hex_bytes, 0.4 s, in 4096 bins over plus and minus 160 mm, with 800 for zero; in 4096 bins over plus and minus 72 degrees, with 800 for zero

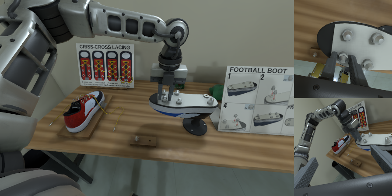R 280 89 73, -75 16 64, 65 36 67, 110. L 69 240 311, 0 100 0, 99 0 -13, 26. Base. Camera 428, 0 62 78, 100 0 0

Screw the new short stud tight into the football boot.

8008008008008008000008008008007FF7FF7EFFFF800800800
